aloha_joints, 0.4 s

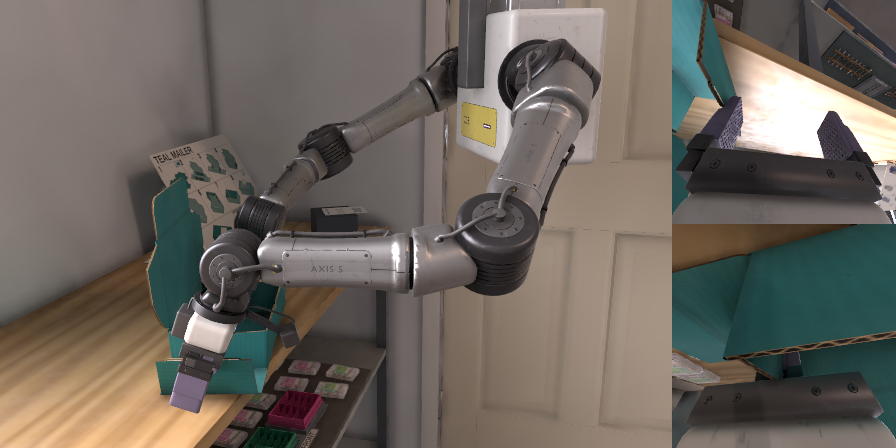R joints 64 -1 -90 64 48 -74 80, 578 79 27, 31 -3 -95, 15 99 1, 3. L joints 41 47 -38 72 56 -70 2, 620 457 70, 34 -5 -94, 14 99 0, 93. Torso joints 374. Base. Camera 517 1241 483, -11 -96 -26, -99 12 -2
[0.717, 0.825, -0.669, 1.262, 0.985, -1.226, 0.036, 0.99, 1.112, -0.016, -1.576, 1.116, 0.840, -1.298, 1.399, 0.03, 0.374, 0.000, 0.000, 0.000]

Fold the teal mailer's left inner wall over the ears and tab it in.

[0.676, 0.777, -0.686, 1.225, 0.947, -1.160, 0.045, 1.00, 1.108, -0.031, -1.587, 1.099, 0.824, -1.299, 1.402, 0.00, 0.374, 0.000, 0.000, 0.000]
